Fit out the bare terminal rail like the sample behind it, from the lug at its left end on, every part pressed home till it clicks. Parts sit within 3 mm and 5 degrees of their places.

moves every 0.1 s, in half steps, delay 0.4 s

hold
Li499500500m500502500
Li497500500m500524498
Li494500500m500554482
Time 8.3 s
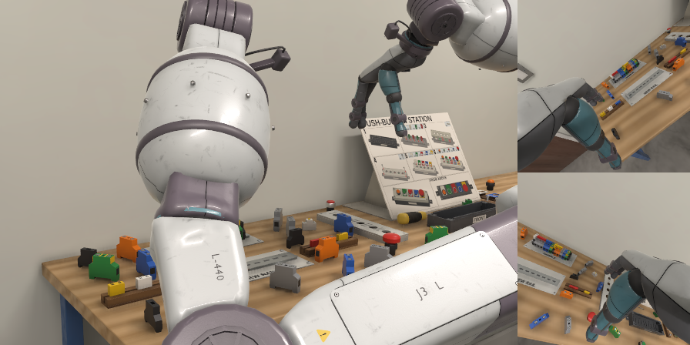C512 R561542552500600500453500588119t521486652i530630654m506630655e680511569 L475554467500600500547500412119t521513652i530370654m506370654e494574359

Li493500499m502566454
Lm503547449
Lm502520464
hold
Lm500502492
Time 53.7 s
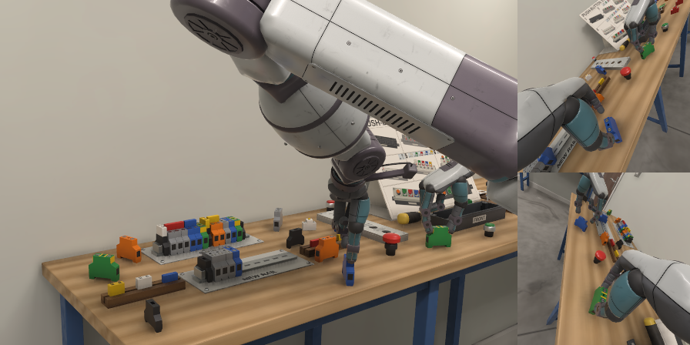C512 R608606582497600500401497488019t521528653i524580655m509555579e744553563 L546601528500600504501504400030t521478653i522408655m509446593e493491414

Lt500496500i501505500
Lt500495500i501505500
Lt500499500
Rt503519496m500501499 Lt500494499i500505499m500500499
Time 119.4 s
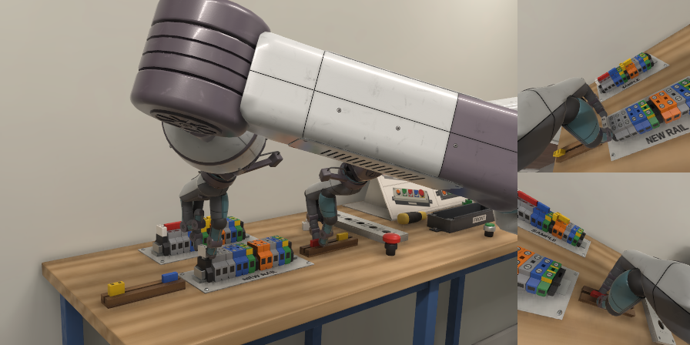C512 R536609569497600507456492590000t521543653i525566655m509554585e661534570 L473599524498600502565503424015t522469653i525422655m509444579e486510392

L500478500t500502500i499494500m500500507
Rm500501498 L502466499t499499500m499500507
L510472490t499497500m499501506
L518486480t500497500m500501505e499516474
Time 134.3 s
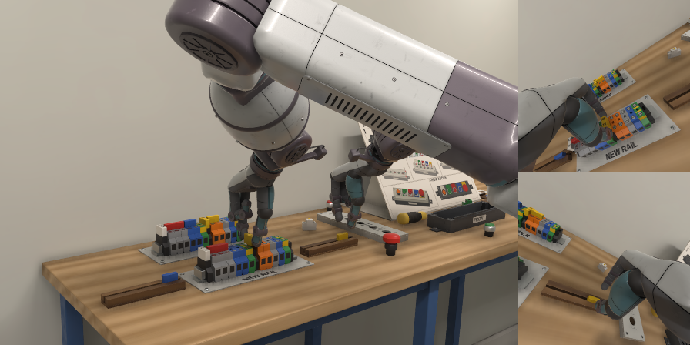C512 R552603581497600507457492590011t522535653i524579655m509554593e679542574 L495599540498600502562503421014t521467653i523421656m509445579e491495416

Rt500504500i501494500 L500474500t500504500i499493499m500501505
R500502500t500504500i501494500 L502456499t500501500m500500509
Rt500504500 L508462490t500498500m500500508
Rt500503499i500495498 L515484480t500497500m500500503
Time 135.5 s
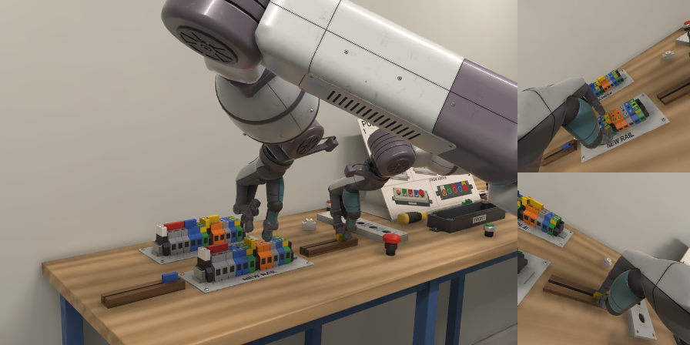C512 R551609580497600507458492590000t521543653i525566655m509553589e678545573 L500594534498600503562504422021t521471653i522413655m509446592e491493410

R498502501500500500500m500500496 L501540497i500499501
L499538498
L501524497
Rt502516495m500501498 L501510497i499497502
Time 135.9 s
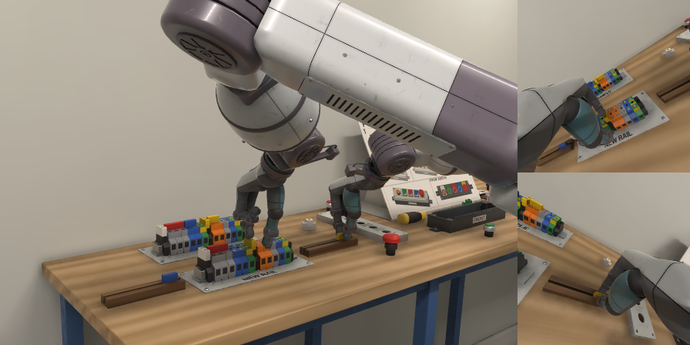C512 R551609580497600508458492590000t521543653i526567655m509554583e678545573 L500596534496600505562506422021t521471653i522414654m509445593e490495410

L500494500
L500482500
R500500500 L500482500
Li500501499
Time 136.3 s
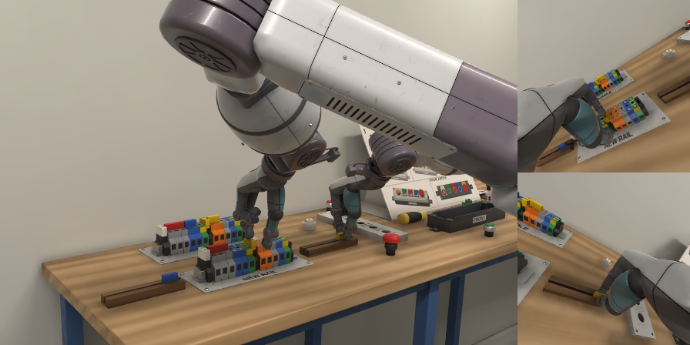C512 R551609580497600508458492590000t521543653i526567655m509554580e678545573 L500596534496600505562507422021t521471653i522414654m509445593e490495409

hold
hold
L479500490t500499500i500501500
L457500476501496502500
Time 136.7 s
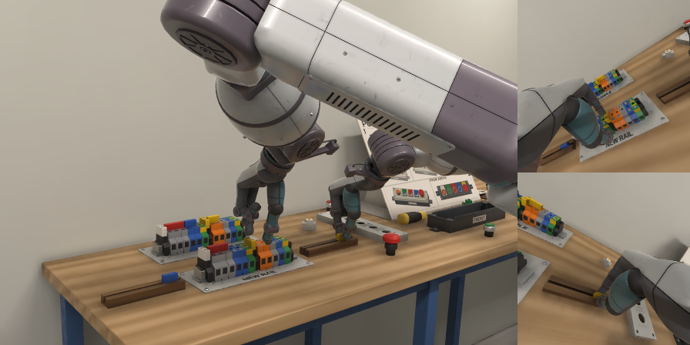C512 R551609581497600508458492590000t521543653i526566655m509555579e678545573 L500594534498600503562504422022t521471653i522412656m509445593e491493409

L429502459503492501500
L407506449504490502500
L394506444504490502500
L393506442502490503500
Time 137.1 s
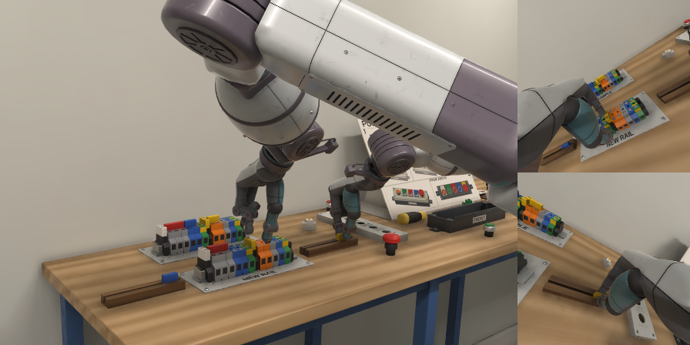C512 R551609581497600507458492590000t521543653i526566655m509555579e678545573 L497594533497600502563503422021t521471653i522413655m509445593e491494405

L397506445502490503500
Rt503516495m500501500 L403506447502490503500
L423504458501492502500
L448504473501494502500
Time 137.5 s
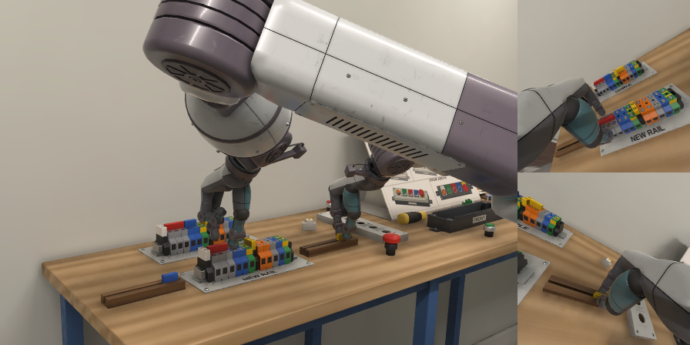C512 R551609580497600508458492590000t521543653i526566655m509555579e678545573 L477594522496600505568506427020t521470653i522414655m509445593e488503389

L475500488
L492500496
hold
hold
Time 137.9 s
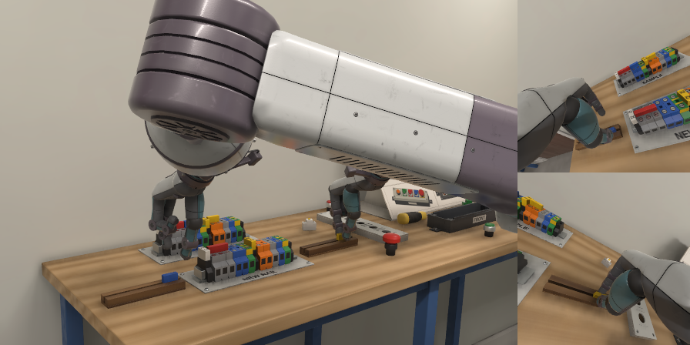C512 R551609580497600508458492590000t521543653i526566655m509556579e678545573 L458596512495600506572508431020t521470653i522414655m509445593e487511378

L501514502t500498500i500502500
L504528502t500495500i501505500
L505538504500502500500t500495500i501505500
L503538505t500495500i501505500
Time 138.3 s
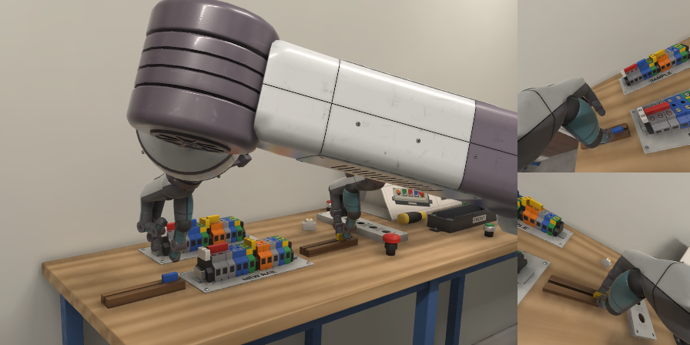C512 R551609581497600508458492590000t521543653i526566655m509556579e678545573 L456596511494600506573509432020t521470653i522414655m509445593e487512378

L503536505t500496500i501505500
Rt504517495 L504530502t500496500i500505500
L503520501t500495500i500505500
L501512502t499495500i500505500
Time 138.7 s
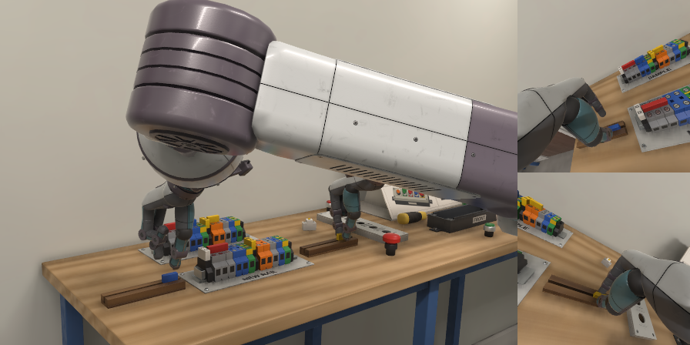C512 R551609581497600508458492590000t521543653i526566655m509556579e678545573 L457602511494600506572508431013t522466653i523418655m509445593e487513380

Lt500495500i501505500
Lt500495500i501505500
Lt500495500i501505500
Lt500500499i500505500
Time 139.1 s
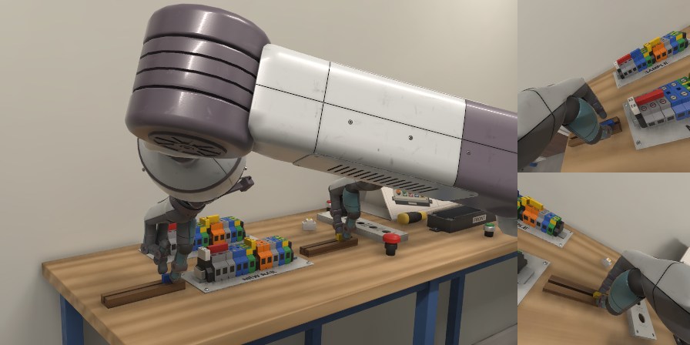C512 R551609580497600508458492590000t522543653i526566655m509556579e678545573 L457607512494600506572508431005t522460653i524424655m509445593e486513382

Lt500497499i500503500
L500500500t501491497i501507497m500500498
L500496500t501484495i502512495m500501496
L500480500t502480494i503517493
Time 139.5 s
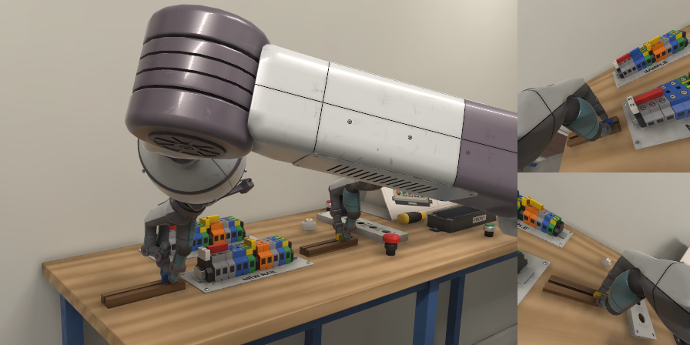C512 R551609580497600508458492590000t522543653i526566655m509556579e678545573 L457608512494600506572508431000t521457654i525430655m509445593e486513382

L500458500m500500496
L505428504m500500496
L517410510m500500496
L544422533m500500496
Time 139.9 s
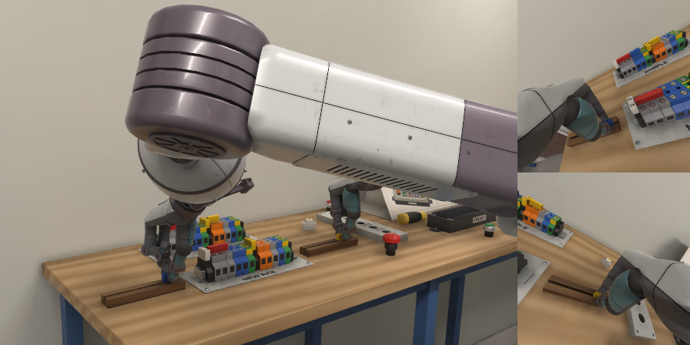C512 R551609580497600508458492590000t522543653i526566655m509556579e678545573 L457607512494600506572508431000t521455653i525431655m509446590e486513382

L569450552
L586480565m500500496
L591496569
L588506566500498500500m500500496
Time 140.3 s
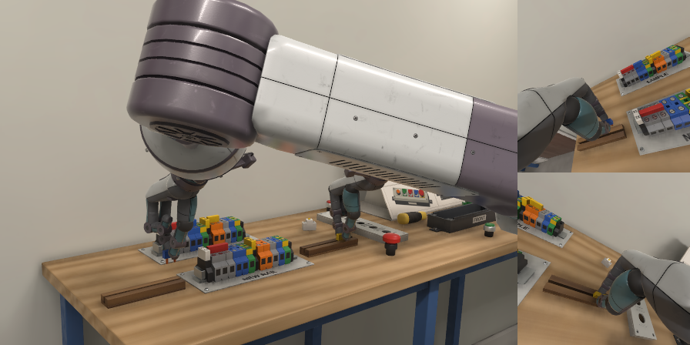C512 R551609580497600508458492590000t522543653i526566655m509556579e678545573 L460591514494600507572509432000t521454653i524431655m509446586e488507381

L578514558
L549526537m500499498
L520534515
L504524502
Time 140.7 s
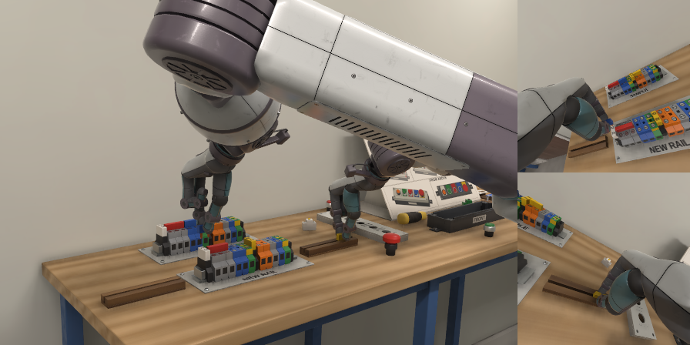C512 R551609581497600508458492590000t522543653i526566655m509556579e678545573 L478587528494600506572509432000t521454653i524431655m509446581e490495399

L499510498
hold
hold
L500502500
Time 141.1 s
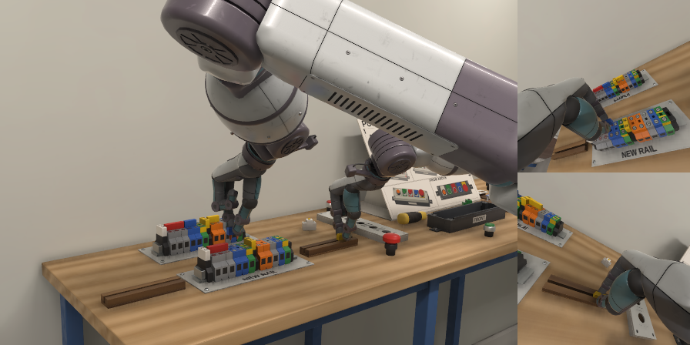C512 R551609581497600507458492590000t522543653i526566655m509556579e678545573 L487593534494600506573509432000t521454653i524431655m509445579e491494408

L501508497
L501512497
L500512500
L500512500
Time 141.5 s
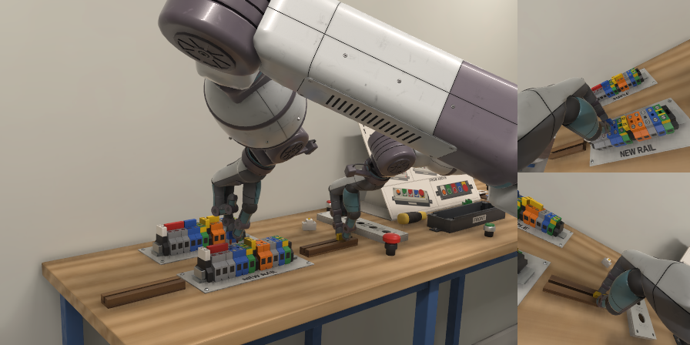C512 R551609580497600508458492590000t522543653i526566655m509556579e678545573 L487593534494600506573509432000t521454653i524431655m509445579e491494408

L500510500
L500506500
L500502500
hold
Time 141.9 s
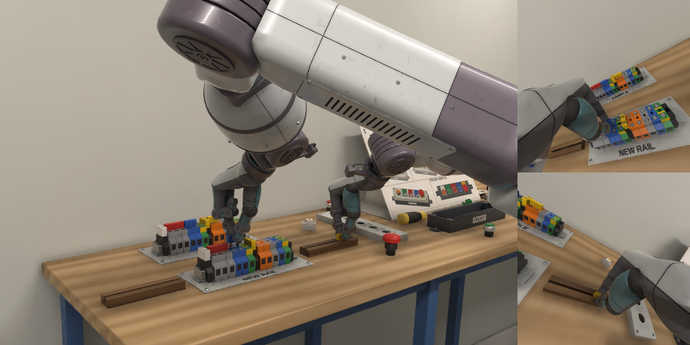C512 R551609580497600508458492590000t522543653i526566655m509556579e678545573 L487596534494600506573509432000t521454653i524431655m509445579e490495409

hold
L500502500t501491497i501509497
Lt500499500i500501500
L500504500t500501500i500499500
L500504500
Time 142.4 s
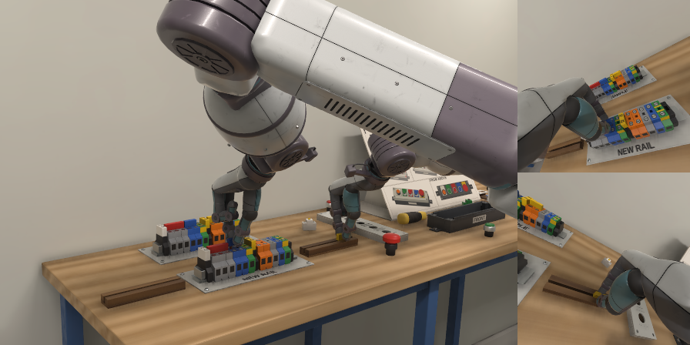C512 R551609580497600508458492590000t522543653i526566655m509556579e678545573 L488597534494600506573509432000t521454653i524431655m509445579e490495409

L500504500t500501500i500499500
Rt505517494i502482493
Lt500505499i499495499m500500501
L500494500t501506499i499493499m500502504
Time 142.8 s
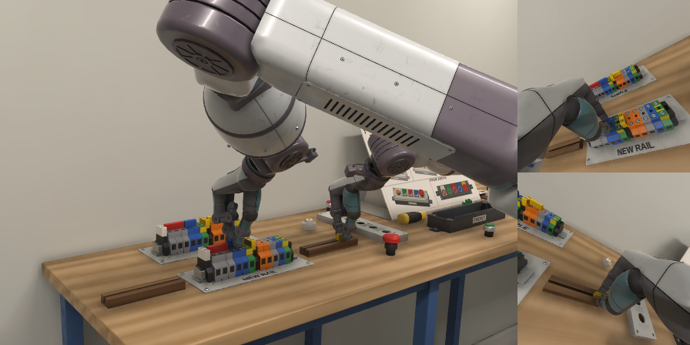C512 R551609580497600508458492590000t522543653i526566655m509556579e678545573 L488598534494600506573509432000t521456653i524429655m509445579e490496409

L500478500t501504500i499494500m500501509
L502462499m500501507
L507468495m500500503
L512486489i500501500m500500503
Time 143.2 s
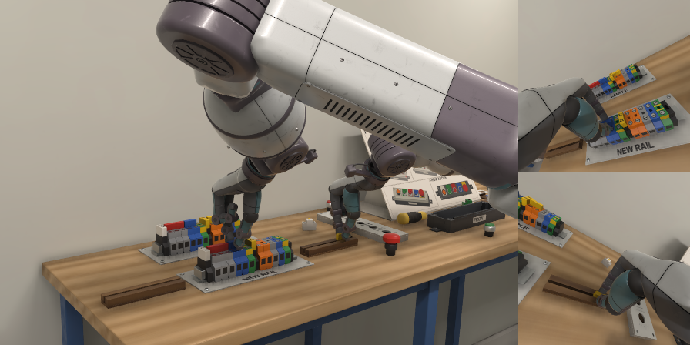C512 R551609581497600508458492590000t523544653i525567655m509556579e678545573 L488597534494600506573509432004t521460653i524425654m509445580e490496409

L516500484
L518506483m500500503
L512514489m500500503
L505522497
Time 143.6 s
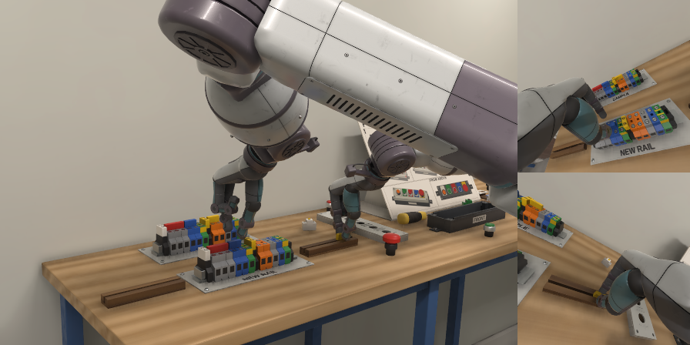C512 R551609581497600508458492590000t523544653i525567655m509556579e678545573 L489592533494600506573509432007t521462653i523422655m509447587e491494406

L500528500m500499502
L500528500m500499502
L501530497
Rt504516495 L501538497
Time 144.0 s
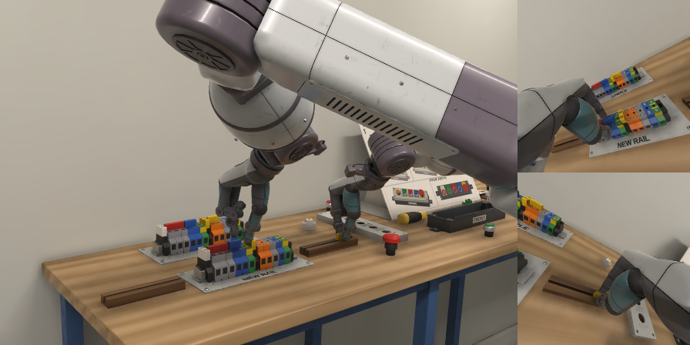C512 R551609581497600508458492590000t523544653i525567655m509556579e678545573 L491594531494600506573509432007t521462653i523423655m509447591e490495406

L499540498i500498501
L499538498
L499526498
L499510498
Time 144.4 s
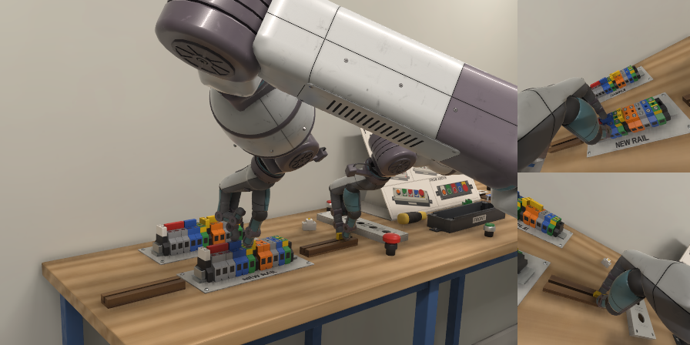C512 R551609580497600508458491590000t522544653i525567655m509556579e678545573 L491596531492599509573511432007t521462653i524424654m509446593e490496406

L500494500i500497501
L500482500
L500480500
Li500501500
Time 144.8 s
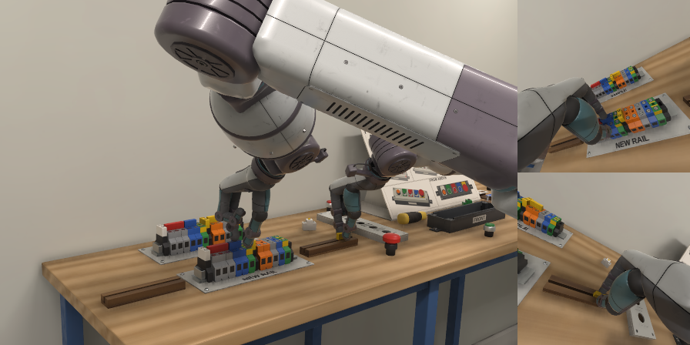C512 R551609580497600508458492590000t522543653i525567655m509556579e678545573 L491595531493599508573511432007t521462653i524424655m509446593e490496405

L500498500
hold
R500496500 L498500497
R500478500 L489496481499500498500
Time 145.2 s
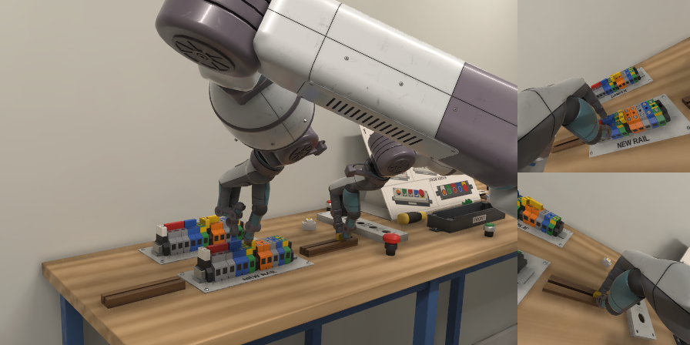C512 R551609581497600508458492590000t522543653i525567655m509556579e678545573 L491593531494600507573509432008t521462653i524421655m509446593e490494405

R499454498t503517495 L476494461
R495422493e497456499 L458488434498500497500
R487404487e488442496 L445486412497500495500
R459416468 L437484400497500495500
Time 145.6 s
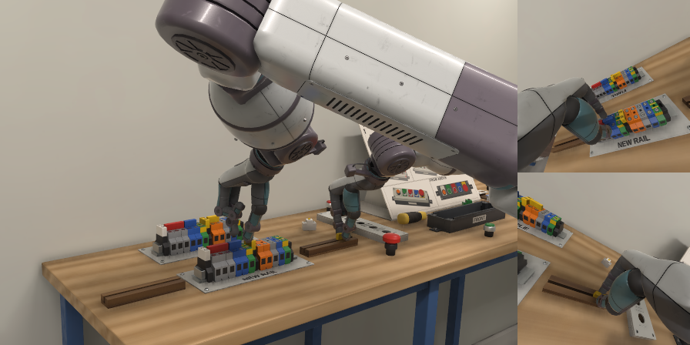C512 R551608581497600507458492590000t522543653i525566655m509556579e678544573 L490593529494600506573508432007t521462653i524422655m509446593e490495403

R431444448 L437484400495500496500e499592375
R419478442 L443490413495500496500
R420494446500498500500e415492478 L451492425495500496500
R422500447e414492474 L459490436
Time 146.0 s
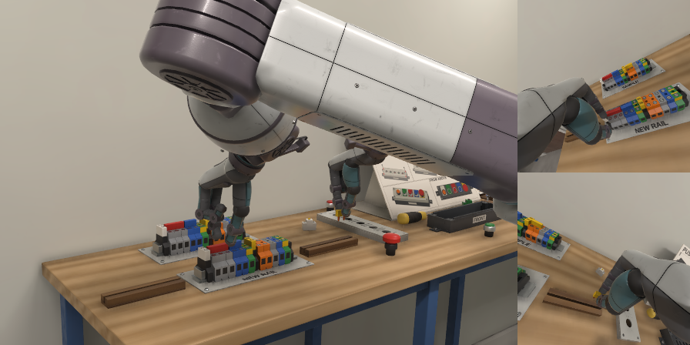C512 R547589578496600508458492590000t522543653i525566655m509556579e675535573 L480589512497600504573505432007t521462653i524422655m509446593e489505380

R417500438e408496468 L468490447496500498500
R408500429e401500461 L476494461
R403502428500498500500e395500453
R406504433e400502450 L495500496
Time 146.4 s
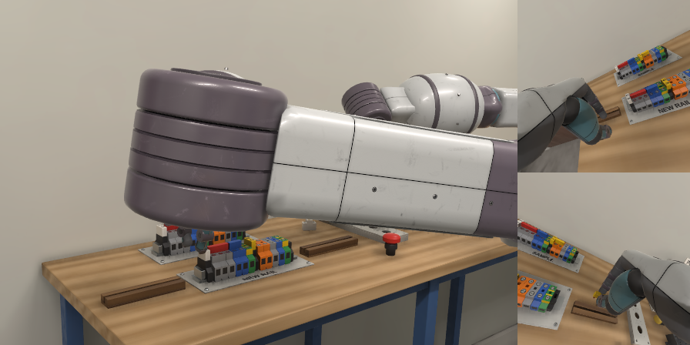C512 R530587565497600507457492590000t522543653i525566655m509556579e656533568 L469587495500600502573502432007t521462653i524422655m509446593e490532359

R418514440e417508453
R438526452e438516462 L502498499
R467536477e470520481
R491536494
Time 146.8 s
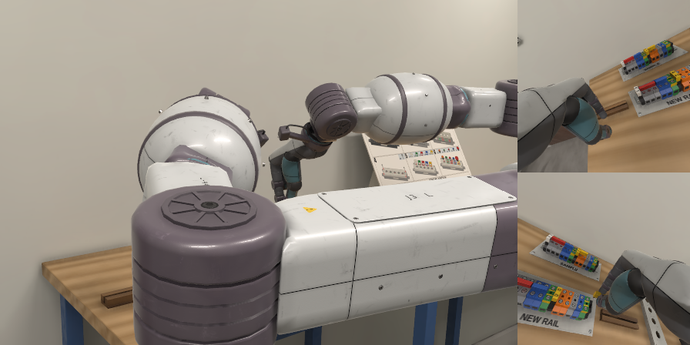C512 R510587550498600507457493590000t522543653i525566655m509556579e634533558 L466586490500600501573500432007t521462653i524422655m509446593e490546356

R501520502
hold
hold
R500500500
